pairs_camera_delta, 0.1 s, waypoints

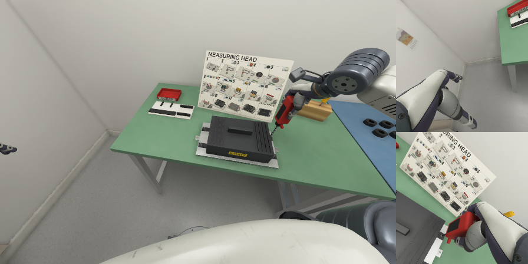R 338 -79 503, -4 66 75, 18 -73 66, 35, tips 11 20 124, 24 69 125, 8 71 125, -11 43 56, -22 42 51. L -521 92 343, -1 66 75, 42 69 -59, 96, tips 15 12 123, 23 -106 124, 7 -106 126, -10 -41 66, -22 -39 59. Base. Head -13 49. Camera 508, 0 -66 -75

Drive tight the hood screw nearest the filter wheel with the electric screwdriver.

R: position x=+2 y=+4 z=+4 rotation rx=-0.3 ry=+0.4 rz=+0.2 grip=-15 thumb thumb_x=+11 thumb_y=+41 thumb_z=-16 index index_x=-3 index_y=-20 index_z=-7 middle middle_x=-2 middle_y=-20 middle_z=-7 ring ring_x=+1 ring_y=-1 ring_z=+1 little little_x=+0 little_y=+0 little_z=+0 | L: position x=+1 y=-1 z=+0 rotation rx=+0.0 ry=+0.2 rz=+0.0 thumb thumb_x=+0 thumb_y=+0 thumb_z=+0 index index_x=+0 index_y=+0 index_z=+0 middle middle_x=+0 middle_y=+0 middle_z=+0 ring ring_x=+0 ring_y=+0 ring_z=+0 little little_x=+0 little_y=+0 little_z=-1 | base forward=+0 left=+0 turn_left=+0.0 | head pan=+0.5 tilt=+0.0
